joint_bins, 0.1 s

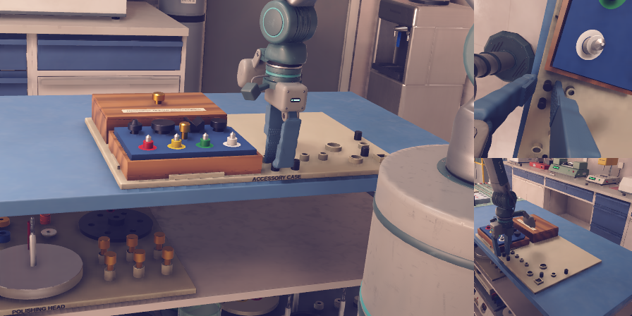R joints -45 35 126 0 19 112, 333 306 34, 0 0 -100, 92 40 0, 29. Torso joints 236. Base. Camera -906 343 455, 94 2 -33, 5 -100 8

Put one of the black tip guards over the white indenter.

128 128 128 128 128 128 83 128 128 128 128
